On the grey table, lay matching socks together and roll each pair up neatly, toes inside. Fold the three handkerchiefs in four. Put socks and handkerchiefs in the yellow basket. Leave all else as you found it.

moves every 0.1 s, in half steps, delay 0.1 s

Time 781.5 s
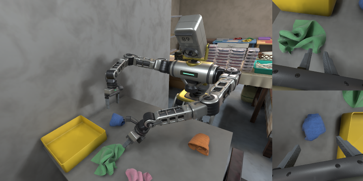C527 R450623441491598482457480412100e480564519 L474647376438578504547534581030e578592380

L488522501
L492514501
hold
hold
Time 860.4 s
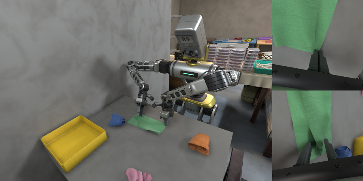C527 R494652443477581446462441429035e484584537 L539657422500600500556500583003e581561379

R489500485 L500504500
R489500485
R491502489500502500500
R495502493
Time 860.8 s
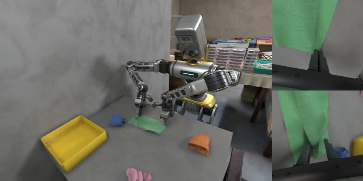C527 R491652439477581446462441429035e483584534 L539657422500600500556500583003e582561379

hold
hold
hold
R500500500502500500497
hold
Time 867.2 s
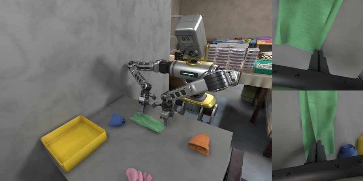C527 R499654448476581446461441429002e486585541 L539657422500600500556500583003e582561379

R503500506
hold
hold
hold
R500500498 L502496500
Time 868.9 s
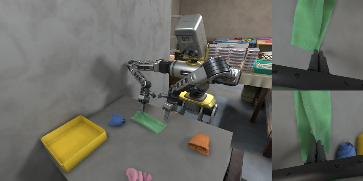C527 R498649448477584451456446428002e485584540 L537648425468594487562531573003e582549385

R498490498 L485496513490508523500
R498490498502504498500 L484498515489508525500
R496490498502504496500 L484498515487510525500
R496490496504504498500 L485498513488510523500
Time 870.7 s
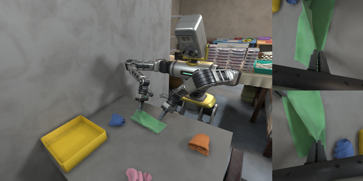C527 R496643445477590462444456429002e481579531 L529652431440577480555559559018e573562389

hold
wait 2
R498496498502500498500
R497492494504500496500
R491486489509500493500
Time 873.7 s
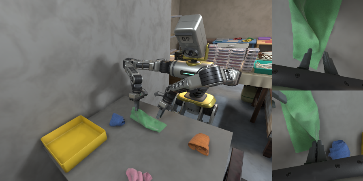C527 R491634438491598480439479424002e478573518 L527648431457589489556537574031e578558384

L492502501517490486500
L490506499516490483500
L490510499516490483500
L488512499518490484500
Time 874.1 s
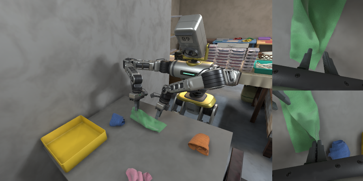C527 R491634438491598480439479424002e478573518 L525648431470595498553518583031e580560381

L490514501518490484500
L494516499516492485500e499524494
L498522500509494493500
L500524500
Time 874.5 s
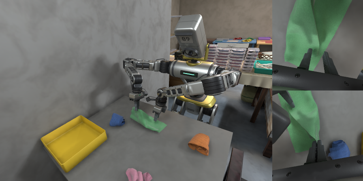C527 R491634438491598480439479424002e478573518 L523651431481598509549502587031e579566380

L500520500500500500500
L500512500
L500506500
hold
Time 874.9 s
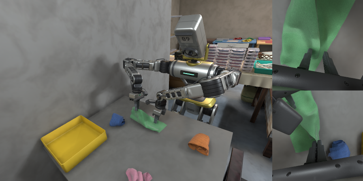C527 R491634438491598480439479424002e479573518 L523655431482598510548500588031e579569380

hold
L500500500500500500497
hold
hold
L500500500500500500497
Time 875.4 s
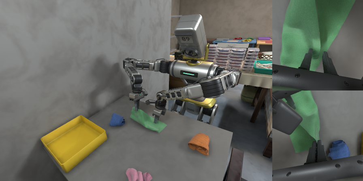C527 R491634438491598480439479424002e479573518 L523655431482598510548500588028e579569380

hold
L500500500500500500497
hold
L500500500500500500497
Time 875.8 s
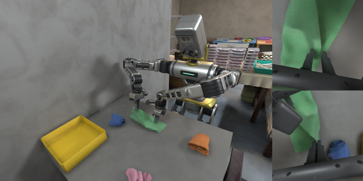C527 R491634438491598480439479424002e479573518 L523655431482598510548500588022e579569380

hold
L500500500500500500497
hold
L500500500500500500497
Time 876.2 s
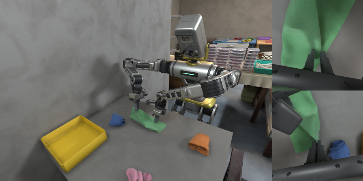C527 R491634438491598480439479424002e479573518 L523655431482598510548500588016e579569380

hold
L500500500500500500497
hold
L500500500500500500497
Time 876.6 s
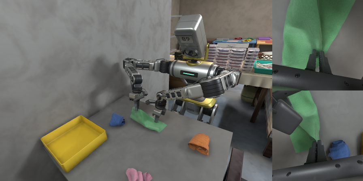C527 R491634438491598480439479424002e479573518 L523655431482598510548500588010e579569380

hold
L500502500500500500497
hold
hold
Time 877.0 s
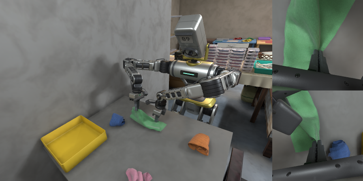C527 R491634438491598480439479424002e478573518 L523655431482598510548500588002e579569380

hold
hold
L500502498500500500508
hold
L500502500
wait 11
R498500500 L500496496
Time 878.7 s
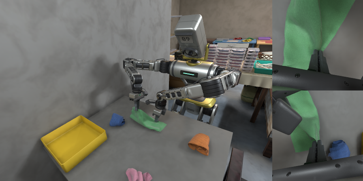C527 R491634438491598480439479424002e479573518 L523655431481598510548500588002e579569380

L501488494
R498500500 L501472486
R498500500 L502462480
R496500498 L502458476
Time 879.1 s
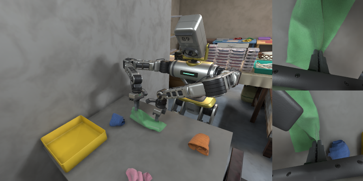C527 R490634438491598480439479424002e478573518 L523651429481598510548500588002e580567378

R496500498 L501460474
R496500498 L499466472
R496500498502500498500 L499470472e519482490
R496502498504500496500 L497472468500504500500
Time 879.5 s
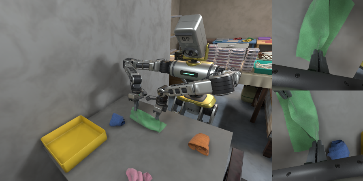C527 R490634437491598480439479424002e478573518 L523643423481598510548500588002e585564375

R494500497509502493500 L496474463500510500500
R494500497511502491500 L496478461500512498500
R494500495513502491500 L494480459500512498500
R492500495513502491500 L492482457500514500500
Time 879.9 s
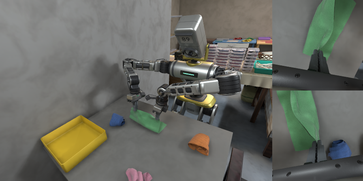C527 R488634437496599487437487423002e478573515 L523637415483598511554500584002e590562372

R493500493511502491500 L488484455500514500500
R493500493511502491500 L486490456500512500500
R491500489509502493500 L486496458498508500500
R488504483504502496500 L484502460498504500500e500506498
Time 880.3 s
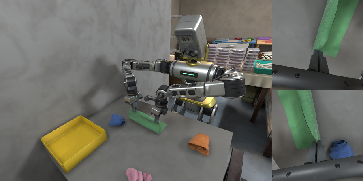C527 R487634435503600495436498424002e478572510 L520634406484598513561499579002e593564369

R482510476502502498500 L482508460e498506500
R477516468 L482514460e492514501
R474518461 L482520458e494520499
R472520459 L480522458e492522501
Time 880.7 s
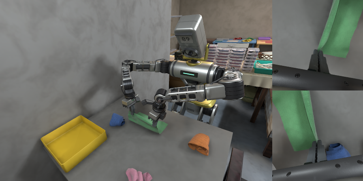C527 R484636429505600497435501424002e477573503 L516636398484598513562500578002e592566369

R472522459 L480522458e492518503
R474524461502500500500 L482522460500500498500e487520505
R475522463504500500500 L484522460502502496500e485524507
R477522464506502497500 L484524460505502494500
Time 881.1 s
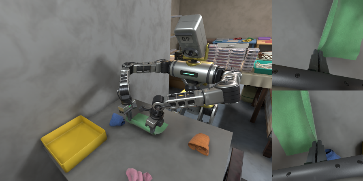C527 R479641420506600498435502424002e478575494 L511641390484598514563498578002e590571369

R477522466509502495500 L484524460507502493500
R479522466511502495500 L484522460507502491500
R481524466511502493500 L486524460507504491500
R481526466511502493500 L486526460507504491500
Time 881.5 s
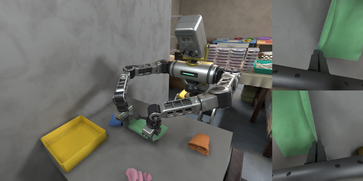C527 R475645412511599504435510425002e481579482 L508645382490597520564491576002e585578372

R483526468509500495500 L488526463509504491500
R486518477506500497500 L491520471
R491512487 L496512481502500496500
R494506495502502500500 L499504490
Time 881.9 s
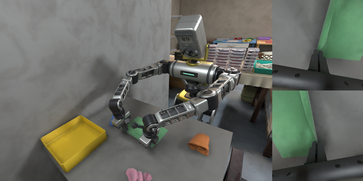C527 R473649405516598509435517426002e487583469 L505650375495596526566483574002e577586380

hold
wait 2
R498498504 L500498500
R498494502 L498496500
R498492500 L498492502
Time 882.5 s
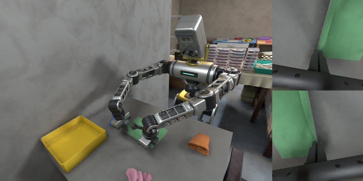C527 R473650405516598509435518426002e488584467 L505650375495596527565483574002e575587382

R500494500 L498492502
R500496500
R500498500
hold
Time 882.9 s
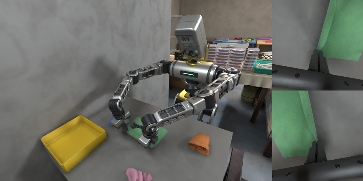C527 R473649405516598509434517427002e488584467 L505649375496596526565483574002e575586383

hold
hold
R496498496500498500540 L494498495500500500540
R493492493500500500540 L493492491500500500540
R494478495502500500533 L498478496500502498540
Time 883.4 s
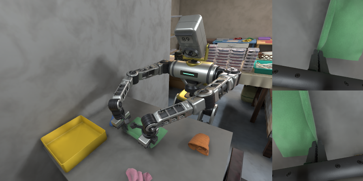C527 R472648404516598509435517426017e488583466 L504649374495596526565483574008e574586384

R496466502e498478500 L504464496500500500512
R495462506500500500500 L508462497
R491466511498500500500 L511468493
R490476517492498499500 L513482495497498506500
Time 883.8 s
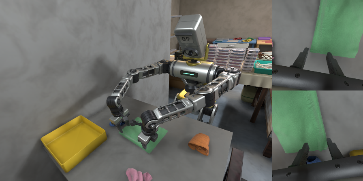C527 R471642404515598510435518426050e488580466 L505642373495596526565483574050e575583383

R492484523484498498500 L520490500495496512500e560472438
R493488529482496500500e467488571 L529496507496496516500e577474433
R492490535482496500500e470488575 L535498511496496516500e574474443
R492494543482496498500 L541498516496496516500e571478451
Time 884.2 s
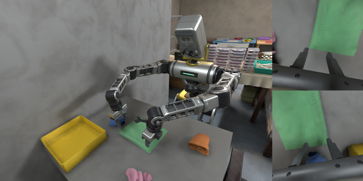C527 R469638409515599501436511424050e483577477 L509640373488597523564490576050e586578372

R493496548482498498500 L542500520497496514500
R494496538486498499500 L534500517497498510500
R498498524492498499500 L523500510497500506500
L510500505500500504500
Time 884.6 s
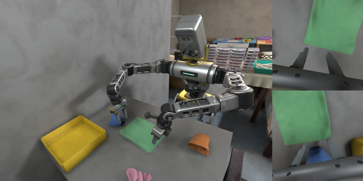C527 R468637418516598489438501422050e478577493 L517639377478595520563499578050e600574363

R500502504
R500500500500500500500
L500502500
hold
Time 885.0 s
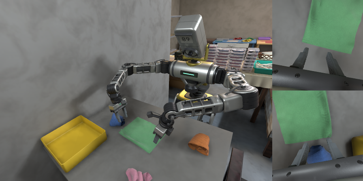C527 R468637419516598488438500421050e478577495 L518639377476595519563500578050e602573362

hold
R502504496500500502500 L493502505498500498500
R509508491502500504500 L485504513496500496500
R516518483503502506500 L472510521491502491500
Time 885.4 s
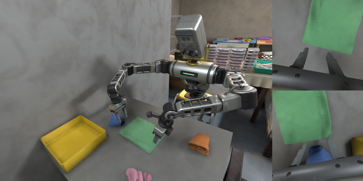C527 R468637419515598488438500421050e478577495 L517640378477595519563500578050e601573362

R522524476505504509500 L465518527487502489500
R522530476507504511500 L461524530487502487500
R522534478507504511500 L465526527487502487500
R520538480505502511500 L470530523487502489500
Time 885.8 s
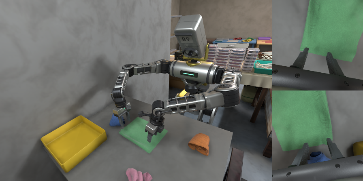C527 R472643414508599492436499423050e479578490 L510644384486598511564501577050e590574369

R518538484505502511500e507506473 L474534520487502489500
R515540487e506504478 L480538516
R513542489e504512482 L483540512496500498500
R507536493500500502500 L489534507
